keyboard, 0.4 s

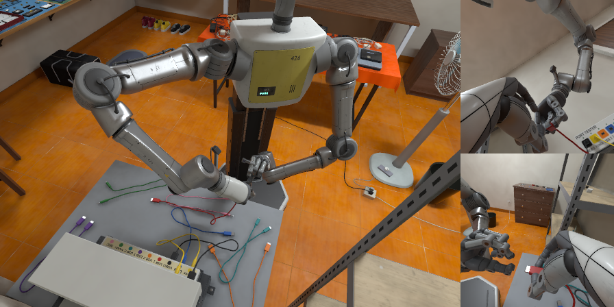R 74 761 476, 17 90 41, 89 3 -45, 2, tips 18 38 122, 19 63 123, 7 49 68, -11 46 60. L 96 753 522, -39 0 -92, 1 100 0, 15, tips 16 -28 122, 17 -73 124, 6 -47 80, -11 -43 71. Base. Camera 923, 3 76 65, 100 -4 0

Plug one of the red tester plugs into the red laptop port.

R> x2 thumb 0 0 -1 L> a6 f3 s14 k4
